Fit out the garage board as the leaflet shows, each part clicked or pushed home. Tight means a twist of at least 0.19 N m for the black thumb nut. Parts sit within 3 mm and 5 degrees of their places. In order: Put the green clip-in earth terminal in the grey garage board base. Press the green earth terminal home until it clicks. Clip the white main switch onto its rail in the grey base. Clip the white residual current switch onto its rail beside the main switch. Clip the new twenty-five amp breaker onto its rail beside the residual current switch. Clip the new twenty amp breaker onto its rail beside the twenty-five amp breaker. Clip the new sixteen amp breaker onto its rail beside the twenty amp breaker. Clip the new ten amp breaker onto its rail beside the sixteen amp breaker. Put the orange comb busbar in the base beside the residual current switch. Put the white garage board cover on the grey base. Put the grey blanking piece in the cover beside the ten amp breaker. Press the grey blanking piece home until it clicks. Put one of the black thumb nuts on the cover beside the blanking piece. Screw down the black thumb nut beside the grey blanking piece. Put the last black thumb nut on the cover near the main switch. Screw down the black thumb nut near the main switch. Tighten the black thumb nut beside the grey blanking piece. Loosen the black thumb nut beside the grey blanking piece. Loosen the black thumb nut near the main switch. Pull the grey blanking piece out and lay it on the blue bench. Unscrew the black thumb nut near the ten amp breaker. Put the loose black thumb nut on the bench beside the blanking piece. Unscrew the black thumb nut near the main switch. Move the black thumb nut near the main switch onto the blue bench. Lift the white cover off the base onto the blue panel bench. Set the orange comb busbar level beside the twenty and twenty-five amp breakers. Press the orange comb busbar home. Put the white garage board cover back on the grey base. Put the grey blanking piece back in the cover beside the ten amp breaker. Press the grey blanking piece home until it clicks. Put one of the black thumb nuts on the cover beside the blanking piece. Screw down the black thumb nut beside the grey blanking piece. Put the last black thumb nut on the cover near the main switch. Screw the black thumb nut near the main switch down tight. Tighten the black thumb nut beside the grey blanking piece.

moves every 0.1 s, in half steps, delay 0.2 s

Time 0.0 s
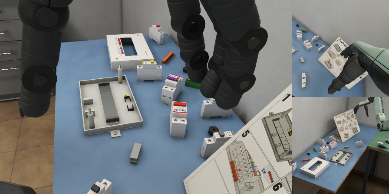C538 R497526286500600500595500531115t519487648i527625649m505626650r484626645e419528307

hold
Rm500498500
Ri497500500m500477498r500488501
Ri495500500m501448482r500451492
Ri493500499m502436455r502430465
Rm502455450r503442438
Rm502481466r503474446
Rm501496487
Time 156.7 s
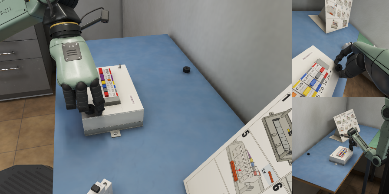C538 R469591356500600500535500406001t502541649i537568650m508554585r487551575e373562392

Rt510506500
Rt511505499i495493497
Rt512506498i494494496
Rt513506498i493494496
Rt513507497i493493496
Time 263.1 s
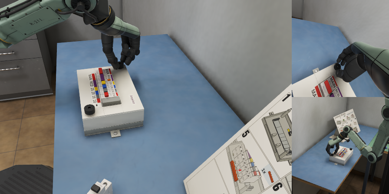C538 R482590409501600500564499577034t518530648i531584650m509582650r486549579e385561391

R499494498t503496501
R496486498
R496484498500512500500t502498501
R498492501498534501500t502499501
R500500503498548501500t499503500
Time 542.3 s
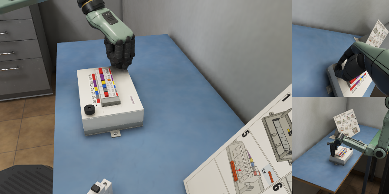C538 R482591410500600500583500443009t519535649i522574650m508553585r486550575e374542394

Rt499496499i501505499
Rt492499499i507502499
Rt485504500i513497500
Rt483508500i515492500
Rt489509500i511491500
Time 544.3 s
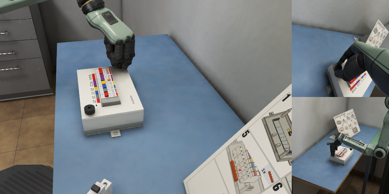C538 R482591410500600500583500444010t520535649i522574650m508553585r486550575e374542395

Rt495498500i504503500
Rt488502500i511499500
Rt483506500i515494500
Rt485509499i513491499
Rt494509499i506491499
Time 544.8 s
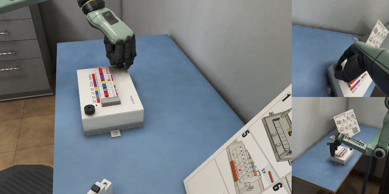C538 R482591410500600500583500443014t512532649i529578650m508553585r486550575e374542395

Rt503510499i498490498
Rt509511499i494489497
Rt510507500i494492498
R500500500t510506500i495494498
Rt510506500i495494498
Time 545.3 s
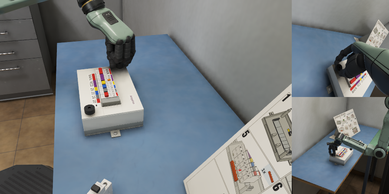C538 R482591410500600500582500443000t504542648i536566649m508553585r486550575e374542395

Rt511506498i494494497
Rt512506498i494494497
Rt513507497i493493496
Rt513509497i493492496
Rt512510497i494491497
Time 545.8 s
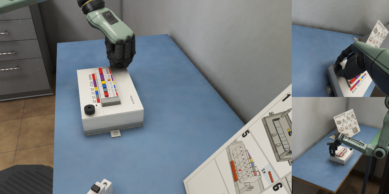C538 R482591410500600500583500444005t510538649i530571650m508553585r486550575e374542395

Rt510512497
Rt505500500i497501500
Rt503498500i498503500
Rt503496499i499505499
Rt499497499i502503499
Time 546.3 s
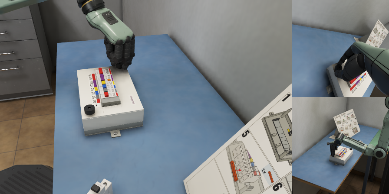C538 R482591410500600500583500444011t519534649i521575650m508553585r486550575e374542395

Rt491500500i509501500
Rt484505500i514496500
Rt483509500i515492500
Rt490509500i509491500
Rt500509500i501490499
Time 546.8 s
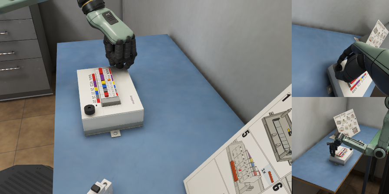C538 R482591410500600500583500443012t508534649i533576650m508553585r486550575e374542395

Rt508511499i495489498
Rt510511499i493489497
Rt510506500i495493498
Rt510505499i495494497
Rt511505499i494494497
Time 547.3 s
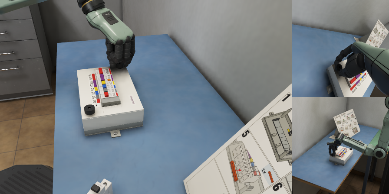C538 R482591410500600500582500443000t505543649i536567650m508553585r486550575e374542395

Rt511506498i493494497
Rt512507498i493494497
Rt513508497i493493496
Rt513510497i494491496
Rt512511497i496490497
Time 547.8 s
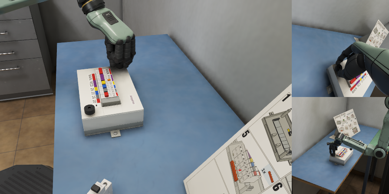C538 R482591410500600500583500444007t511537649i528572650m508553585r486550575e374542395

hold
Rt503499499i498502500
Rt501496499i498505499
Rt500496499i500505499
Rt494498500i506502500
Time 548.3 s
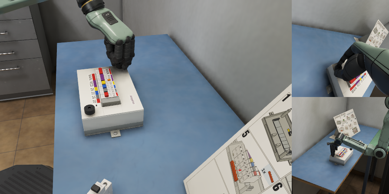C538 R482591410500600500583500444012t520534649i521575650m508553585r486550575e374542395

Rt487502500i513498500
Rt483507500i516493500
Rt487510500i512491500
Rt496510500i504491500
Rt504511499i496490498
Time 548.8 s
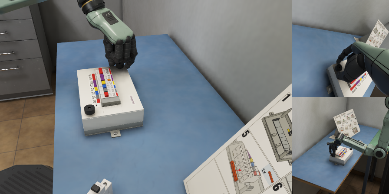C538 R482591410500600500583500443010t505535648i536574650m508553585r486550575e374542395

Rt509511499i493488497
Rt510507500i494492498
Rt510506500i495493498
Rt511506499i495494497
Rt512506498i494494496
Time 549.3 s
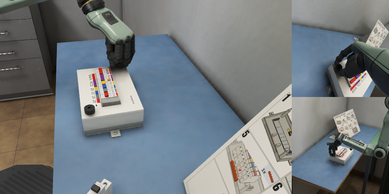C538 R482591410500600500582500443000t505542649i535567650m508553585r486550575e374542395

Rt512507497i493494496
Rt513508497i493493496
Rt512509497i493492497
Rt511511497i494490497
Rt510512497i497490497
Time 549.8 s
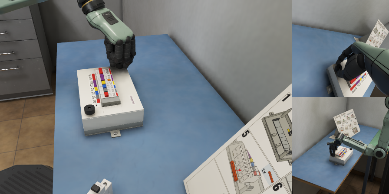C538 R482592410500600500583500444008t514536648i527573650m508553585r486550575e374542395

Rt504500500i498501500
Rt502497500i499504500
R501500502t501496500i499505500
Rt497497500i503503500
Rt489500500i510500500
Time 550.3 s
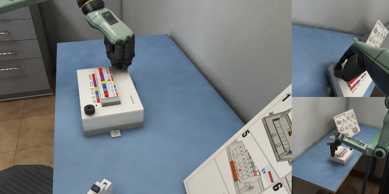C538 R482591410500600500583500444013t521533649i521577650m508553585r486550575e374542395

Rt483505500i515494500
Rt484509500i514491500
Rt492510499i507491499
Rt502510499i499491498
Rt509511499i494489497
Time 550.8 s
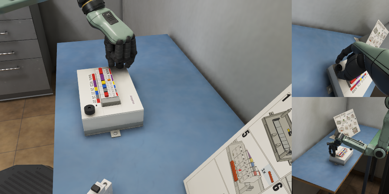C538 R482591410500600500582500443006t502537649i538572650m508553585r486550575e374542395

Rt510510499i494490497
Rt510506500i495493498
Rt511505499i495494497
Rt511505499i494494497
Rt512506498i493494497
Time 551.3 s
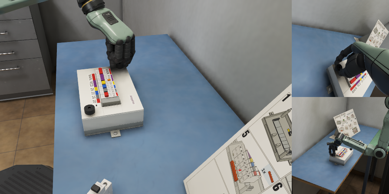C538 R482591410500600500583500444000t505542649i535567650m508553585r486550575e374542395

Rt512507498i493493497
Rt513509497i493492496
Rt512510497i494491497
Rt511511497
Ri499490497
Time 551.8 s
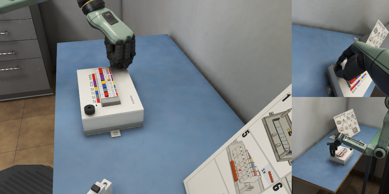C538 R482592410500600500583500444008t514536649i525573650m508553585r486550575e374542395

Rt504498500i499503500
Rt503496499i499505499
Rt500496499i501505499
Rt492499500i507502500
Rt485503500i513497500
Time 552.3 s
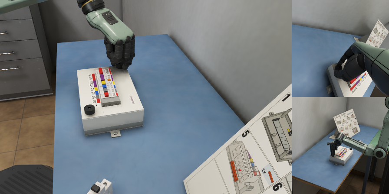C538 R482591410500600500583500444014t521532648i521577650m508553585r486550575e374542395

Rt483508500i515492500
Rt489509500i511491500
Rt498510500i503491500
Rt506511499i495490498
Rt509511499i492489497
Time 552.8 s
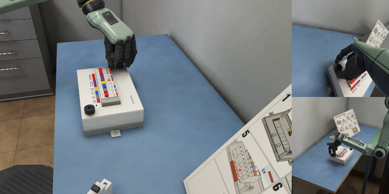C538 R482592410500600500583500443004t502539649i539570650m508553585r486550575e374542395

Rt510506500i495493498
hold
Rt511506499i495494497
Rt512506498i494494496
Rt512507497i492494496
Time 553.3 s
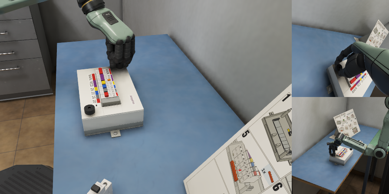C538 R482591410500600500583500444000t506541649i535567650m508553585r486550575e374542395

Rt513508497i493493496
Rt513509497i494492497
Rt512510497i495490497
Rt510512497i497490497
Rt504499500i497502500
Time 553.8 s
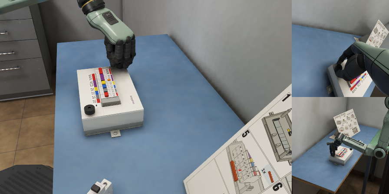C538 R482592410500600500583500444009t516535649i525573650m508553585r486550575e374542395

Rt503497500i499505500
Rt501496500
Rt495498500i504503500
Rt487501500i511499500
Rt484506500i516494500
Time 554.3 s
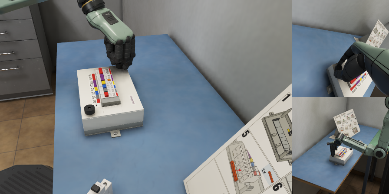C538 R482591410500600500583500444015t521531649i521578650m508553585r486550575e374542395

Rt486509500i514491500
Rt494510499i506491499
Rt503511499i497490498
Rt509511499i493489497
Rt510507500
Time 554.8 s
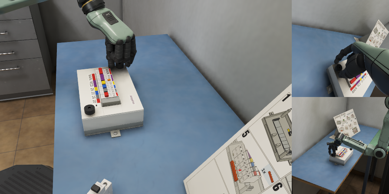C538 R482592410500600500582500443001t503541649i538569650m508553585r486550575e374542395

Rt510506500i495493498
Rt510506499i495494497
Rt511506498i494494497
Rt512506497i494494496
Rt513507497i493493496
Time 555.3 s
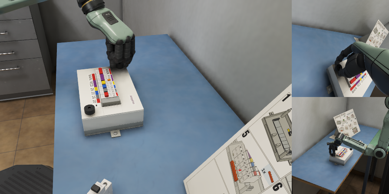C538 R482591410500600500583500444001t507540649i534569650m508553585r486550575e374542395

Rt513509497i493492497
Rt512510497i494491497
Rt511511497
Rt505500500i497501500
Rt503498500i498503500
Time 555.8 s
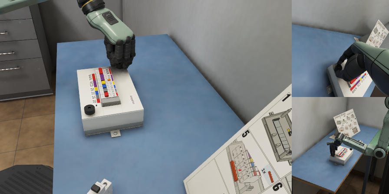C538 R482592410500600500583500444010t517535649i523574650m508553585r486550575e374542395

Rt502496500i499505500
Rt498497500i502504500
Rt491500500i509501500
Rt484505500i514496500
Rt484509500i515492500
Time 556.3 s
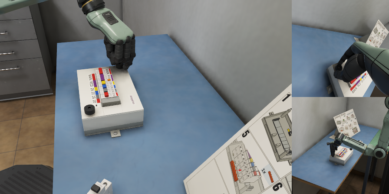C538 R482592410500600500583500444016t519531649i522579650m508553585r486550575e374542395

Rt491509499i509491499
Rt500510499i501491499
Rt507511499i495489498
Rt509511499i493489497
R500500500t510506500i495493498
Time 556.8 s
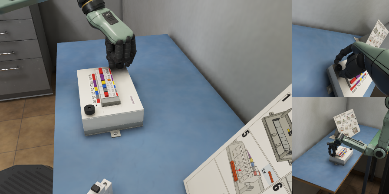C538 R482592410500600500582500443000t504542648i537567649m508553585r486550575e374542395

Ri495494497
Rt510506499i495494497
Rt510506499i494494497
Rt511507498
Rt511507498i495493497
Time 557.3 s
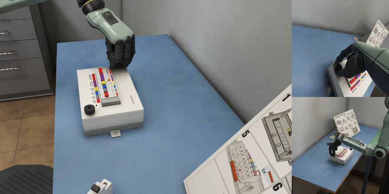C538 R482591410500600500583500444002t507540649i533569650m508553585r486550575e374542395

Rt511508497i495492496
Rt510509497i495492496
Rt509510497
Rt502498500i499502500
Rt500496500i501505500
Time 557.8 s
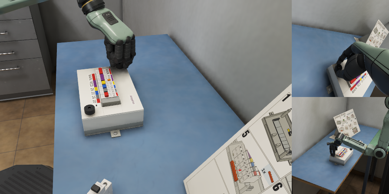C538 R482592410500600500583500444008t513536648i526573650m508553585r486550575e374542395

Rt499496500i502504500
Rt495499500i505501500
Rt491503500i509497500
Rt489507500i510494500
Rt492508500i507493500
